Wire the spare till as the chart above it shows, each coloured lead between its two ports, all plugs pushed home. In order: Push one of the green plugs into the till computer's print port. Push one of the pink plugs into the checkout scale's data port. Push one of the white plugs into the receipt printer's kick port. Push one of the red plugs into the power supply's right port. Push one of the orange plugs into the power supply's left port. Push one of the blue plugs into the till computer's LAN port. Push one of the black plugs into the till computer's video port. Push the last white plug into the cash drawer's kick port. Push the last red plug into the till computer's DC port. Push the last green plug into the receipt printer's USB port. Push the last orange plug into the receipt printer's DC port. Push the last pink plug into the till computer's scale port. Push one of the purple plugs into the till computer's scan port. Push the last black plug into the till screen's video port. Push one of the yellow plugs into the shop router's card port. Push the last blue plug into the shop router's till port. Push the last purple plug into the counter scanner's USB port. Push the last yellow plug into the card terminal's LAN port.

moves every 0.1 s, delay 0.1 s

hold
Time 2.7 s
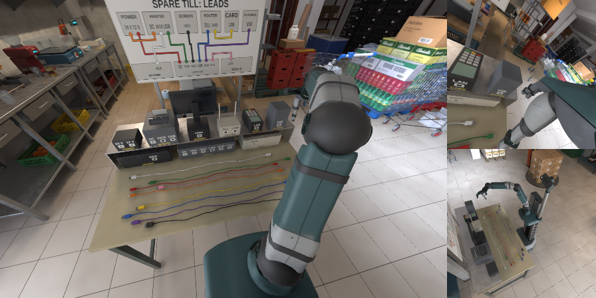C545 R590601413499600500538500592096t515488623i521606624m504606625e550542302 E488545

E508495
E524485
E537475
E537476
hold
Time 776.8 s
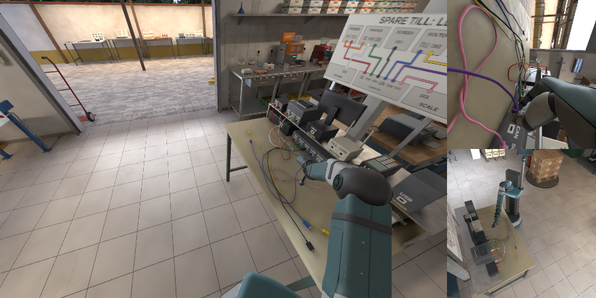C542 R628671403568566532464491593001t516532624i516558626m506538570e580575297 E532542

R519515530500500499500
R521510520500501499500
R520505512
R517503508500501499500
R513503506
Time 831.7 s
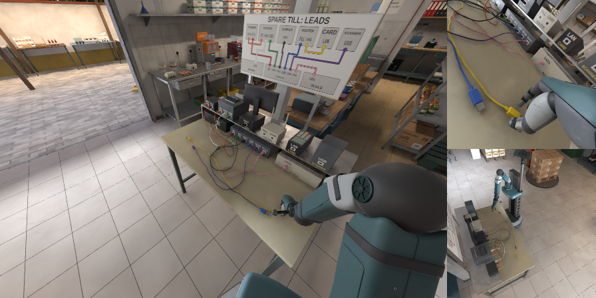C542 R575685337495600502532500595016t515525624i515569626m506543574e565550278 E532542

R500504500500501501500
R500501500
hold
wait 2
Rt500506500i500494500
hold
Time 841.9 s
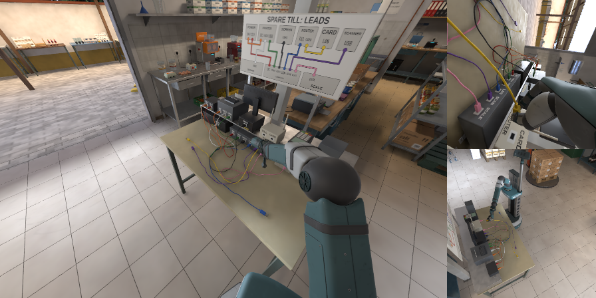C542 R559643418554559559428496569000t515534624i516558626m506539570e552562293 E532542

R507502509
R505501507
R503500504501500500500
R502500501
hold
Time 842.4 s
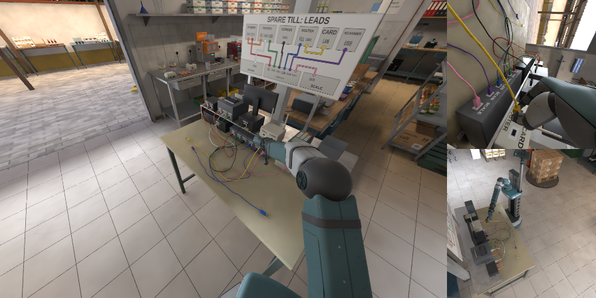C542 R562644422556559559429497570000t515534624i516558626m506539570e554566297 E532542

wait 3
R499500499
R495499495
R490498490500499500500
R485497485500498500500
R480497481500497500500
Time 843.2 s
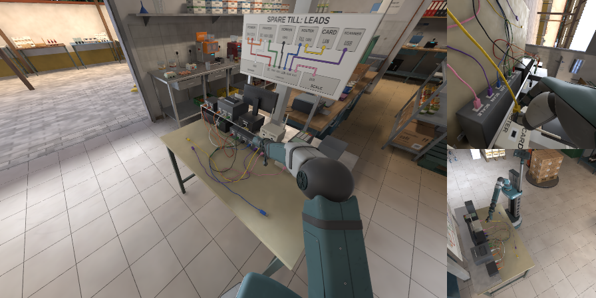C542 R560644420555558560428497570000t515534624i516558626m506539570e553564295 E532542

R472496475500496500500
R466496469499494500500
R461496467499494500500
R459497467499493501500
R458499467499493501500
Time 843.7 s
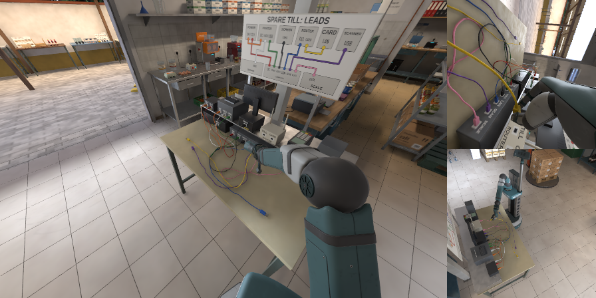C542 R544642407550558564422497563000t515534624i516558626m506539570e548555287 E532542

R457499468499492501500
R456499468499492501500
R456500468498492501500
R456500468498492501500
R456499468498492502500
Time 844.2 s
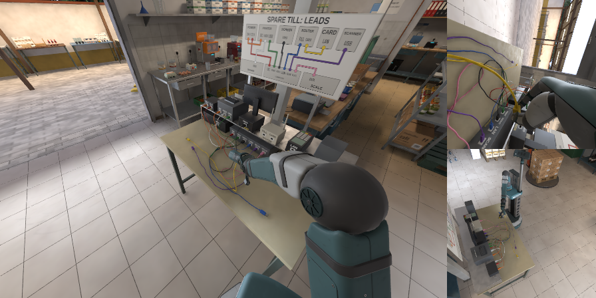C542 R522641390540560569414497552000t515534624i516558626m506539570e542548277 E532542

R455499468499492502500
R455499468499492502500
R455499468498491502500
R456500468498491502500
R456500468498491502500
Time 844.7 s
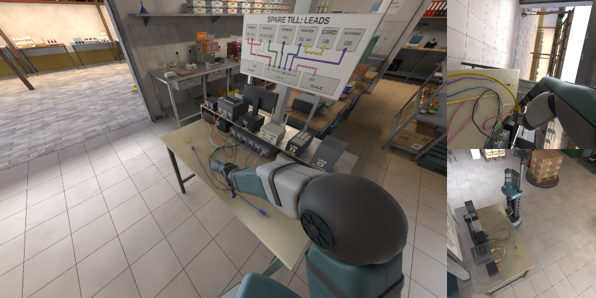C542 R498641373527563573408495538000t515534624i516558626m506539570e536544268 E532542

R455499468498491502500
R455499468497491502500
R455499468497491502500
R455499468497491503500
R456499468498491502500
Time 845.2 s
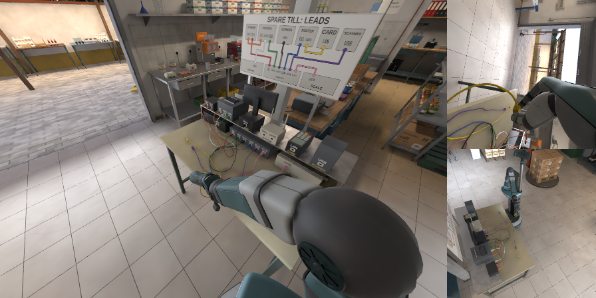C542 R475641357513566574403493523000t515534624i516558626m506539570e531543262 E532542

R460500470498492502500
R465500474498493502500
R472499479498495501500
R478499484499496501500
R487500490
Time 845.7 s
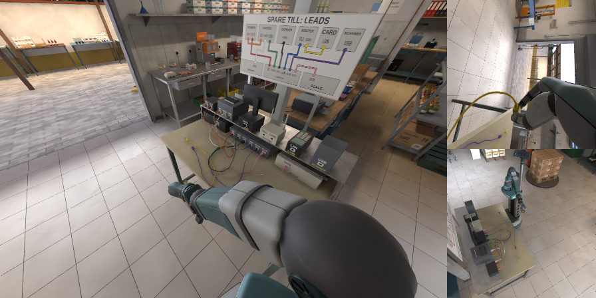C542 R455641343501569572401491511000t515534624i516558626m506539570e527543258 E532542

hold
R499500499499500500500
hold
hold
hold
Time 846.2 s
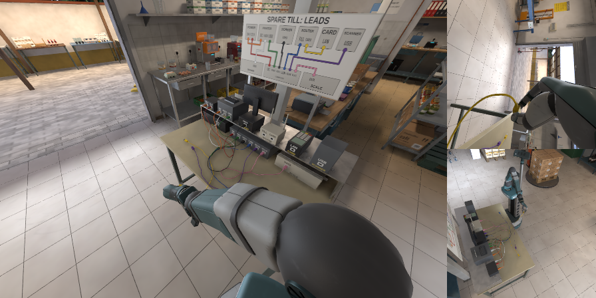C542 R452641341499570572401490509000t515534624i516558626m506539570e526543258 E532542

hold
B496500494
B487500482
B475501466
R500499499 B465501452
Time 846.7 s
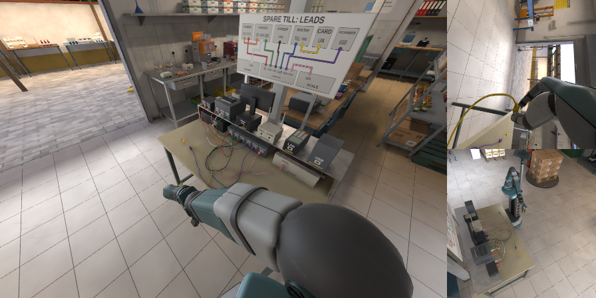C542 R452641340499570571401490509000t515534624i516558626m506539570e525543258 E532542

B457502442
R501500500 B451503433
B447504427
B446504427
B447503431
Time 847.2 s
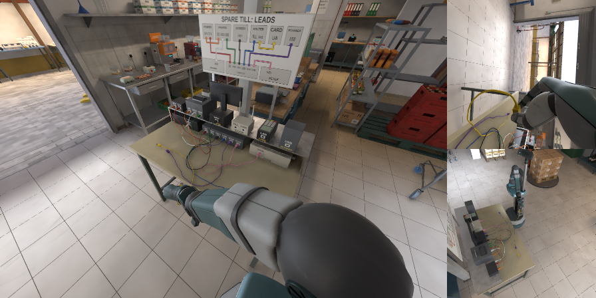C542 R452641341500570572401490509000t515534624i516558626m506539570e526543260 E532542

B452503437
B459502444
R501500501500500500500 B467502456
B477501470
B489501485
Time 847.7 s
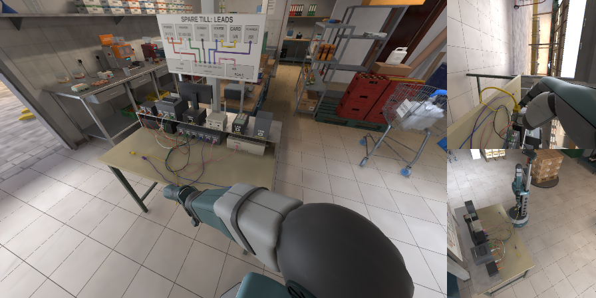C542 R452641341500570572401490509000t515534624i516558626m506539570e526543259 E532542

R500500501 B502500496
R500500501 B515500497
B527500494
B539500490
B550500487
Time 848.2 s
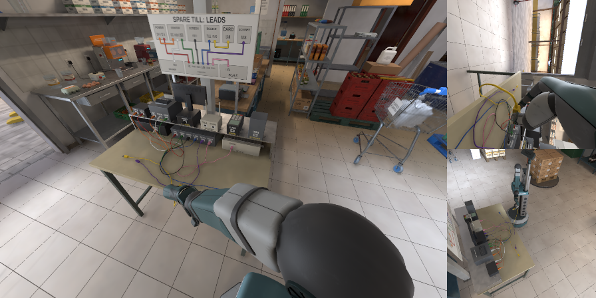C542 R452641341500570572401490509000t516534624i516558626m506539570e525543256 E532542

B558499486
B562499485
B565499485
B564499486
B561499487
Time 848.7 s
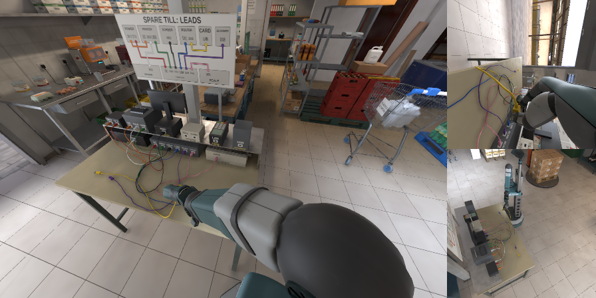C542 R452641341499570572401490509000t516534624i516558626m506539570e524543254 E532542

B555500488
B546500490
B536500491
B524500494
hold
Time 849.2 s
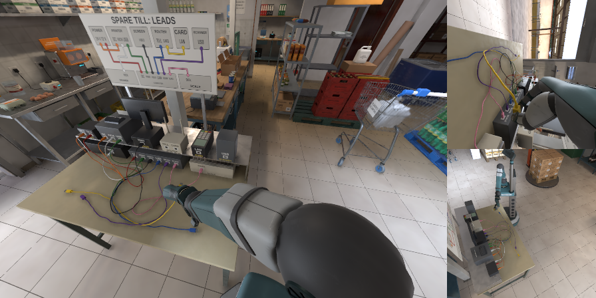C542 R452641340499570571401490509000t516534624i516558626m506539570e524543256 E532542

hold
hold
hold
hold
hold
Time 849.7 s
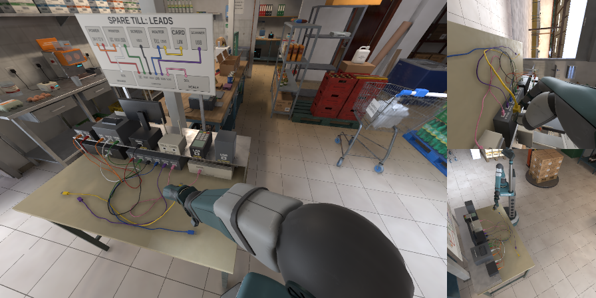C542 R452641341499570572401490509000t516534624i516558626m506539570e525543257 E532542

hold
hold
hold
R492500509
R483500519
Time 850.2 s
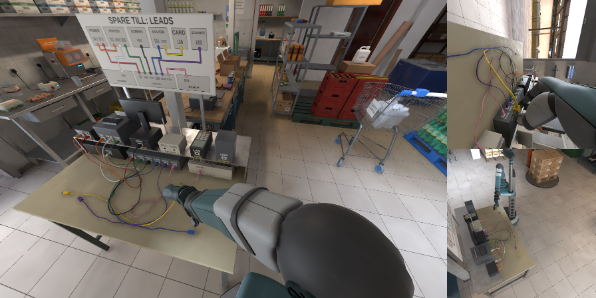C542 R452641341499570572401490509000t516534624i516558626m506539570e526543257 E532542

R475500528
R470499533
R467499535
R466499537501500500500
R467500537
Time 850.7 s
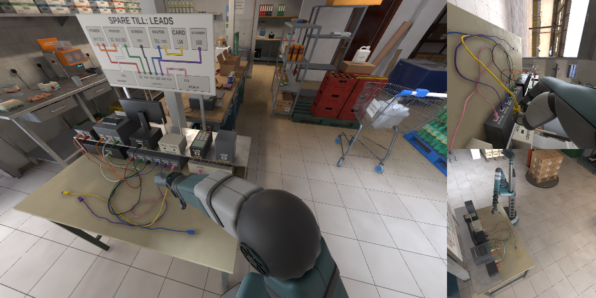C542 R437641358500570571401491509000t516534624i516558626m506539570e517551267 E532542

R468500538
R473501540501501500500
R480503541
R489504537501502500500
R496503530501502500500
